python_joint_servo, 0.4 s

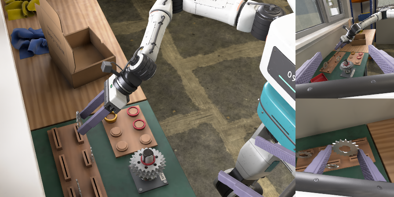R joints 93 53 -101 103 42 -59 -87, 649 -285 120, 74 -9 -66, -32 -91 -24, 71. L joints 16 50 14 130 -66 64 -29, 398 145 329, 35 -93 -14, -94 -35 -4, 128. Torso joints 311. Camera 819 542 1099, -29 -62 -73, -91 42 0
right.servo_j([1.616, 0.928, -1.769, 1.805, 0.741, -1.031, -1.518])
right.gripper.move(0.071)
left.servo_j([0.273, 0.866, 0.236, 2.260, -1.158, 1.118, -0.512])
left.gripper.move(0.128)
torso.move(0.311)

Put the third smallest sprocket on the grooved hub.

right.servo_j([1.622, 0.846, -1.612, 1.797, 0.989, -1.246, -1.132])
right.gripper.move(0.064)
